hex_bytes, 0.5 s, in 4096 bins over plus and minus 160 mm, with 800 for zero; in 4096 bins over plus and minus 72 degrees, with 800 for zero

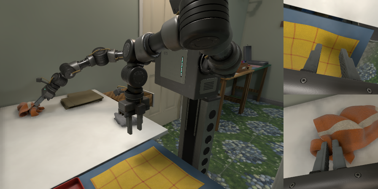R -669 387 943, -69 68 -24, -48 -18 86, 9. L -27 325 537, 0 100 0, 77 0 64, 36. Base. Camera 1235, 0 33 95, 100 0 0

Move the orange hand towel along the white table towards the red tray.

5E54BE4B98067F6802F55800800800800800800AE8800800800
